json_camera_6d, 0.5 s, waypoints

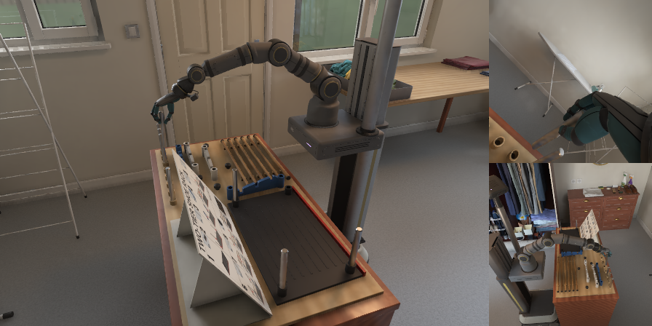R -307 -158 1177, -18 87 46, -94 -2 -33, 9, tips 14 31 103, 18 52 104, 3 53 102. Base. Camera 704, -2 -86 -51
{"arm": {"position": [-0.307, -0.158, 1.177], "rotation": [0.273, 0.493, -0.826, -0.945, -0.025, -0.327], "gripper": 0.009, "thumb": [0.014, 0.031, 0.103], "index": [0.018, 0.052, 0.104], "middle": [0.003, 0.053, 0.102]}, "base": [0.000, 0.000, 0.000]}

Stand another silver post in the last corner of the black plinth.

{"arm": {"position": [-0.141, -0.192, 1.174], "rotation": [0.201, 0.501, -0.842, -0.962, -0.063, -0.267], "gripper": 0.000, "thumb": [0.013, 0.040, 0.100], "index": [0.018, 0.049, 0.103], "middle": [0.004, 0.049, 0.100]}, "base": [0.000, 0.000, 0.000]}
